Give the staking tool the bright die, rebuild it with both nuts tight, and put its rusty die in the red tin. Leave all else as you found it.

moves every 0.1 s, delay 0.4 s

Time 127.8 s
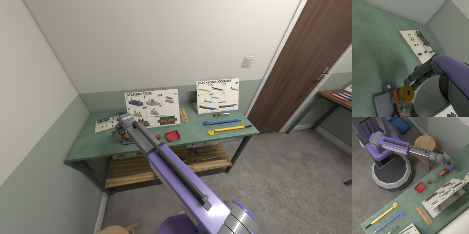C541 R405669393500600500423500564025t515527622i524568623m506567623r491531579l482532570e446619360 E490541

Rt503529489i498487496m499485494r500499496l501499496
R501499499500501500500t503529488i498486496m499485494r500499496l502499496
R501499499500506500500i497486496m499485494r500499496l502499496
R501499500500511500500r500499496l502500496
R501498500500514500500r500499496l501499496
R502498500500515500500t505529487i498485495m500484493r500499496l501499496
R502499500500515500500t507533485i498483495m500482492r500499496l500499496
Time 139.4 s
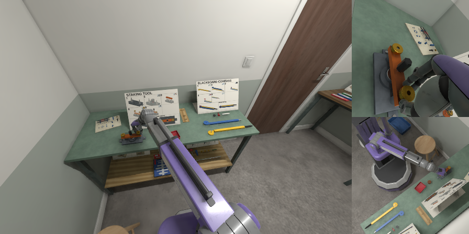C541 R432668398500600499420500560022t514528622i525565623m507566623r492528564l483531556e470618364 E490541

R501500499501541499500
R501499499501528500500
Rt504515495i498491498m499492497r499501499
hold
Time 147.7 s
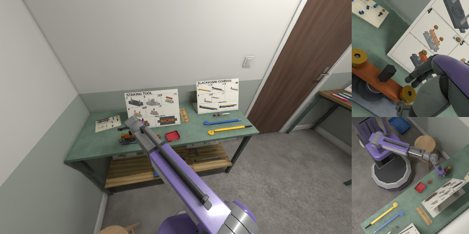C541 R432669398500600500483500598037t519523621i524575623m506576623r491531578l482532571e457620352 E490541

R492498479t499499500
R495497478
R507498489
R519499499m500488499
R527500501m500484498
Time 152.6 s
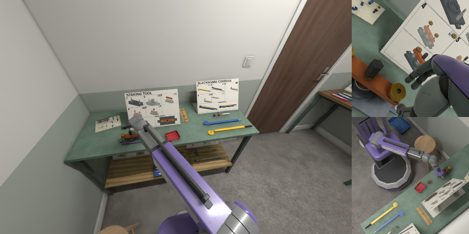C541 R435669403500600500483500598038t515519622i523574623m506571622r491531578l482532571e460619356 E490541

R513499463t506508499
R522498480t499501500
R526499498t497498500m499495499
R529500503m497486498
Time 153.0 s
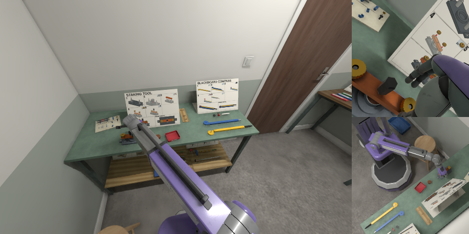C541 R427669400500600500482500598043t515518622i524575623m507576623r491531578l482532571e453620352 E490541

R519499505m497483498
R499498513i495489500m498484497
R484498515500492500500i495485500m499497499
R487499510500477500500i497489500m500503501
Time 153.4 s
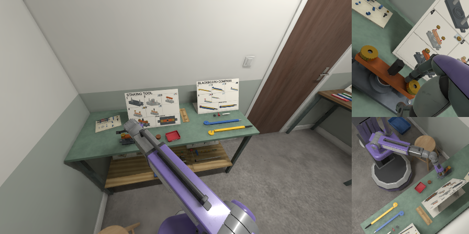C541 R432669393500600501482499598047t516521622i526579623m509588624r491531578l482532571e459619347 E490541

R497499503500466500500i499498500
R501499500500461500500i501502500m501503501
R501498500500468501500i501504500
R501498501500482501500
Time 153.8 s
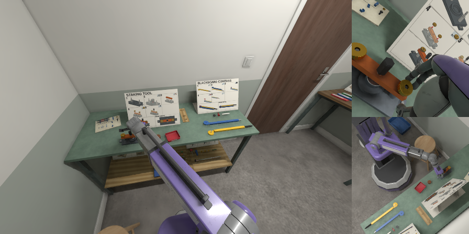C541 R432669398500600500475500597038t515520622i523574623m506571622r491531578l482532571e460619353 E490541

R502498500500494501500i501501500
hold
hold
Rt500501500i500499500m500498500
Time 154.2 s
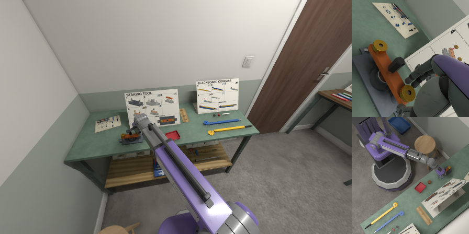C541 R432669398501600500437501578040t515520622i523574623m506575623r491531578l482532571e467619358 E490541

Rt500505500i500496500m500495500
hold
Ri500496500m500495500
Rt500503500i500496500m500495500
Rt499503500i500496500m500495500
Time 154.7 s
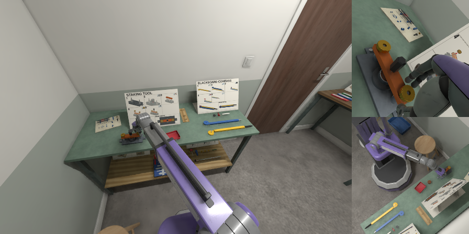C541 R432669398500600500433500574040t515520622i524575623m507575623r491531578l482532571e468619359 E490541

Rt499503500i500496500m500495500
R501499500t500504500i500496500m500500499
Rt500499500i500496500m500501499
Rt501506499i499498500m500495499
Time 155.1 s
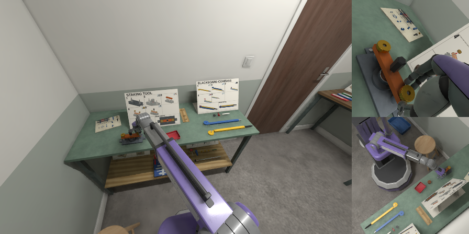C541 R432669398500600500433500574029t516525622i524569623m507568623r491531578l482532571e468619359 E490541

Rt502520493i498491498m499487496r500499496l501500497
Rt502523492i498489497m499486496l502499496
R501499499500501500500t502525490i498487496m499486494r500499496
R501499500500506500500t502526489m499485494r500499496l502499496
R501498500500511500500r500499496l501499496
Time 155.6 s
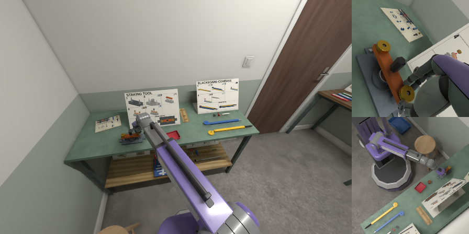C541 R432669398500600500433500574025t515527622i524566623m507567623r491531578l482532570e468619359 E490541

R501498500500514500500r500499496l501499496
R501498500501515500500t503526489r500499496l501500496
R501498500501515500500t504527489i498487497m500485494r500499496l501500496
R501498500500515500500t506529487i498486496m500484493r500499496
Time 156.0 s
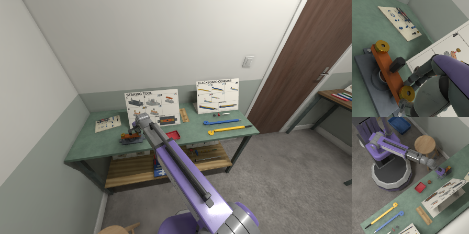C541 R432669398500600500437500578022t515529621i523565622m506566623r492530574l483531565e467619359 E490541

R502498500500515500500t508532485i498484496m500481492r500499496l500500498
R502498500500515500500t509535482i497483494m500479490r500500496l500501498
R501498500500515500500t510536481r500500496
R501498500500514500500
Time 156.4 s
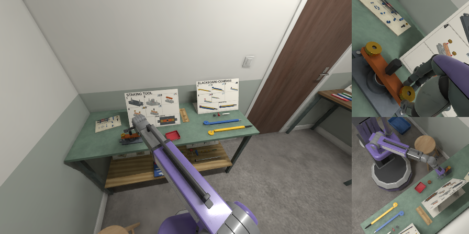C541 R432669398500600500456500590021t511529621i524564623m506566623r492529569l484530559e463619355 E490541

R501498500500511500500t512536482r500500497
R502498499500508499500
R502498499500506499500t514536481
R502498499500505500500
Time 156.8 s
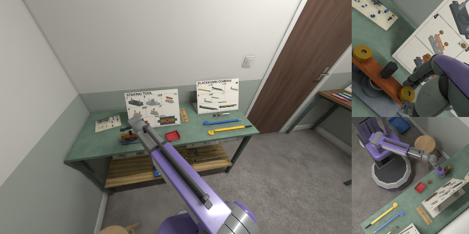C541 R432669398500600500475500597020t509529621i524563622m509566623r492528565l483531557e459619353 E490541

R502498499500505500500t515536480m495478489
R501498499500505500500
R501499500500499500500t515536480
Rt514535481i497480494m504485493
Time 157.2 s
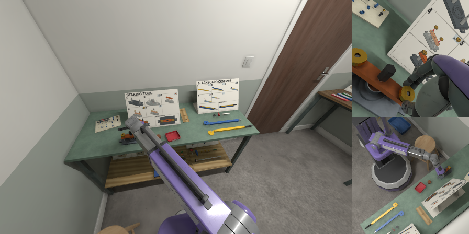C541 R432669398500600500484500599020t509529621i524564622m510566623r492528564l483531557e457619352 E490541

hold
hold
Ri494479493
R498499500500501500500
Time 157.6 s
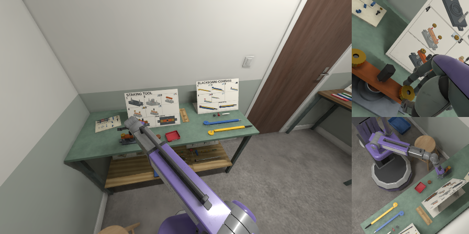C541 R432669398500600500484500599018t512530621i525565622m501560621r492528564l483531557e457619352 E490541

R499498500500506500500
R498498499500511501500
R498498499500513501500
R498499499500514500500
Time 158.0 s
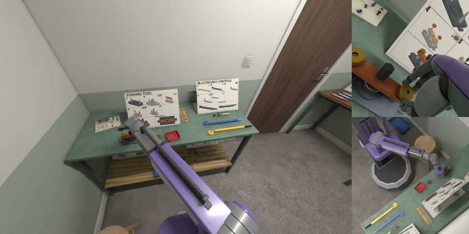C541 R432669398500600500484500599019t514530621i525566623m504561621r492528564l483531557e457619352 E490541

R498498500500515500500
R498498500500514500500
R498498500500511500500
R498498499500507500500
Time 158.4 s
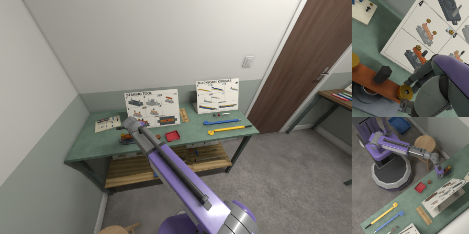C541 R433669398500600500500500600019t512530621i523566623m505561622r492528564l483531557e453619352 E490541

R498498499500505500500t516536481
R501499500500498500500
hold
Rt517536481
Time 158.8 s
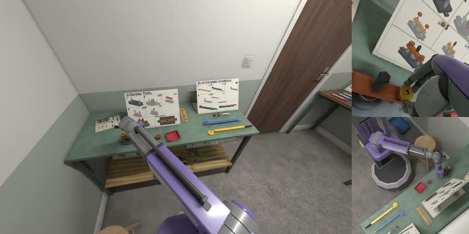C541 R432669398500600500514500599019t510530621i523565623m505562622r492528564l483531557e450619352 E490541

hold
hold
R500498500t510521492i499488497m500492497r500500499
Rt501502500i500499500m500499500r500500499
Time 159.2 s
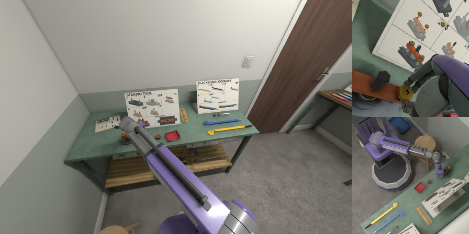C541 R433669398501600501513499599019t511530621i523566623m505562622r492528564l483531557e450620352 E490541

R500497500t500499500i500501500m500501500r499500500
Ri499501500r499500500
R500497499t501500499m500501499r500500499
R501496499i500501500r500500499
R501490499500501500500t501497499i500505500m500504500
R502485499500502501500t503492500i500509500m500510501r500500504l500500506
R507486498502506503500t504490501i500511500m501513501r499502509l500500508
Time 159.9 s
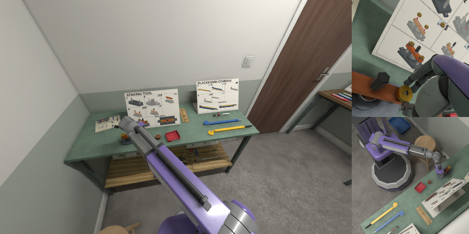C541 R433668398501600501513499599024t510527621i523568623m505564622r492528565l483531557e450619352 E490541

R512490498504510505500t503491501i501510500m501512501l500499508
R519497496507517508500t502495501i501505500m501506500r500501505l500501507
R524503495509522511500i500501500r500501503
R529507493511526513500i500498500r500501503l500502504
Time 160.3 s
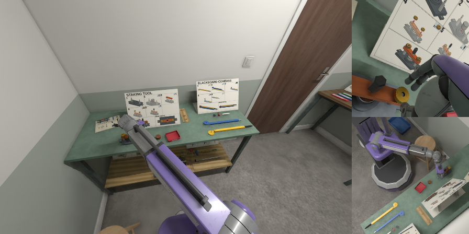C541 R433665398500600501515499599035t512522621i523574623m505571622r492528567l483531559e450616352 E490541

R530509493512528514500r500501503
R531510492512529514500l500501502
R531511492512530514500l500500502
R529510493511529513500
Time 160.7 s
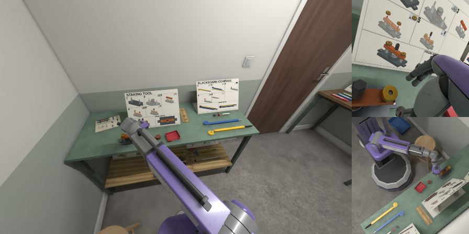C541 R442665397487598515544492589049t514516622i524580623m506579623r492531576l482532568e457619345 E490541

R527509494511527512500
R524509494509524511500
R521508495508521510500
R517506496506517508500
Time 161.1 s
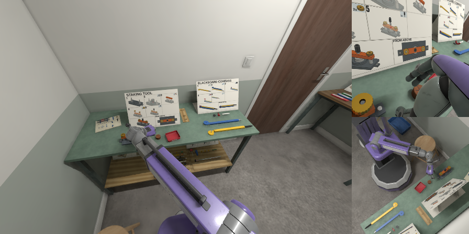C541 R452668395479591535574491567049t514515622i524579623m506579623r492531578l482532570e461625339 E490541

R513504497505513505500
R507502498503507503500
R503500499501503501500
hold
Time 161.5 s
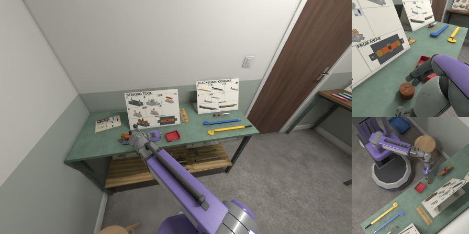C541 R462672393480582554593498537049t514515622i524579623m506579623r492531578l482532570e465631335 E490541

hold
hold
R503503504
R507506509
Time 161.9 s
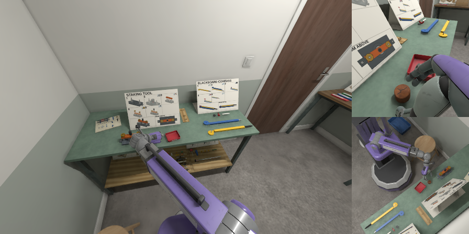C541 R463672393481580558595500531049t514515622i524579623m506579623r492531578l482532570e465632335 E490541

R509510513
R510512514
R508514510
R505514506
R503513502
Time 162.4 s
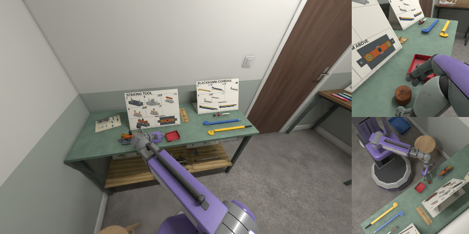C541 R465675396482580557595500531049t514515622i524579623m506579623r492531578l482532570e466634338 E490541

R502511501
R501506500
hold
hold
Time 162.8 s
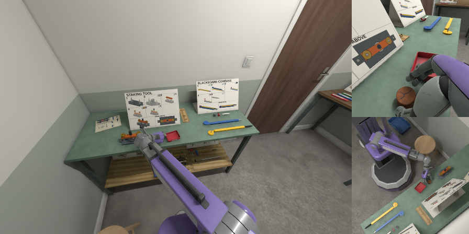C541 R467680399482580557595500531049t514515622i524579623m506579623r492531578l482532570e467638340 E490541

Rt501501500i500499500m500499500
Rt501504500i500496500m500496500
hold
Rt500504500i500495500m500496500
Ri500494500m500496500
Ri500494500m500496500
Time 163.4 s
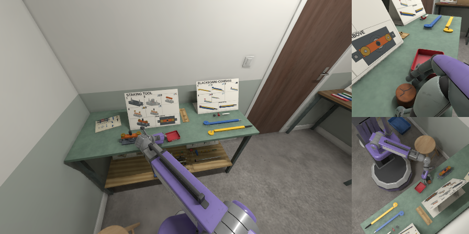C541 R467682399482580557595500531048t515516622i524579623m507579623r492531578l482532570e467641340 E490541

Rt500504500i500494500m500496500
Rt500504500i500497500m500496500
Rt500501500i500499500m500496500
Rm500496500
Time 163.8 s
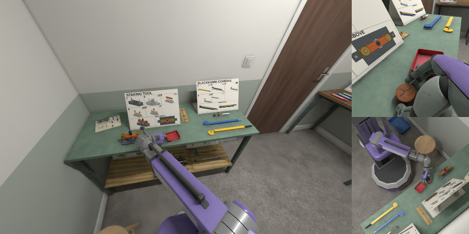C541 R467682399482580557595500531038t515520622i524572623m507574623r492531578l482532570e467641340 E490541

Rt500503499i500495499m499500500
Rt501510498i499492499m499497499r500500498l501500499
Rt501517496i499489498m499494498r500499496l501499497
Rt502521494i498488498m499491497l502499496
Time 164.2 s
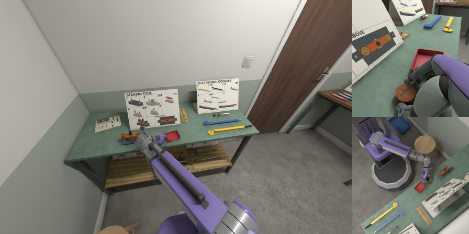C541 R467682399482580557595500531035t515521622i524571623m507570623r492531578l482532570e467640340 E490541

R501499499r500499496l502499496
R501493499i498487498r500499496l502499496
R501486500r500499496l501499496
R501479500t502517495i499488497m500493498r500499496l501499496
R502475500t502514497i499490498m500495499r500499496
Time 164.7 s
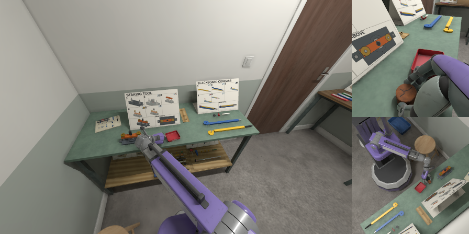C541 R467682399482580557595500531032t515523622i524569623m506569622r492530575l483531567e467640340 E490541

R507478499500501500500t503516496i499490498r500499496l500500498
R514484499500503500500t503518495i499489498m500494498r500499496l500500498
R524492499500506500500t503520494i498488497m500492497r500499496
R532496499501508500500r500500496l500501499
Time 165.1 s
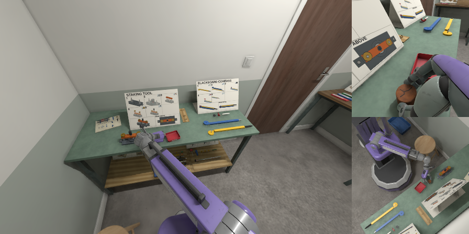C541 R467675399482580557595500531032t514522622i524568623m506569622r492529570l484530561e468635340 E490541

R536499499501508500500m500493498l500501499
R535501499500508500500r500500497
R529502499500507500500
R522502499500505500500i499488498r499500497l501501499
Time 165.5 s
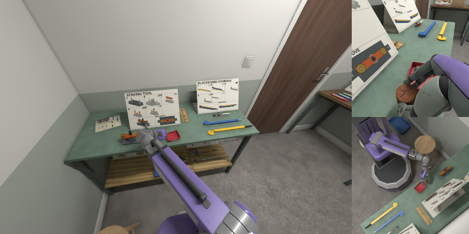C541 R476672399486580558597500524031t514522622i524568623m506568622r492528567l483530558e473632341 E490541

R513501499500503500500
hold
hold
R501498500
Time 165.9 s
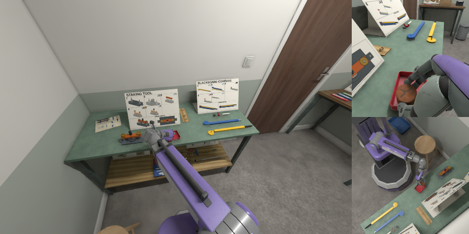C541 R486672399490580559599500516031t514522622i524568623m506569622r492528565l483530557e478632341 E490541

hold
R504499502
R508501506
R512504509
R514507510
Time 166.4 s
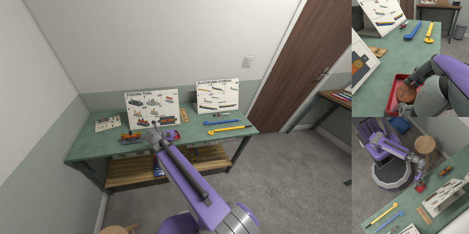C541 R489673399491580560599500514031t514522622i524569623m506569623r492528564l483531556e480632342 E490541

R512511508
R507514505
R503514501
R501512499
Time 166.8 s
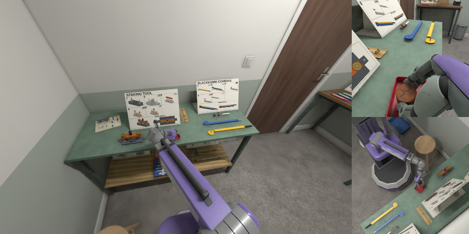C541 R492674402491580559599500514031t514522622i524569623m506569623r492528564l483531556e482633343 E490541

R501507499
Rt504520494i498487497l500500501
hold
hold
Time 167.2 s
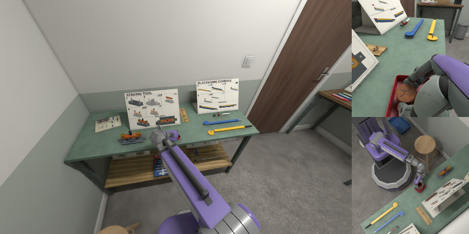C541 R494680403491580560599500514031t514522622i524569623m506569623r492528564l483531556e484638346 E490541

Rt502510498i499494499m500496499r500500499
Rt499500500i501500500m500501500r501500500l501500500
R501498500i500501500r501500500
Rt499500500m500501500r499500500
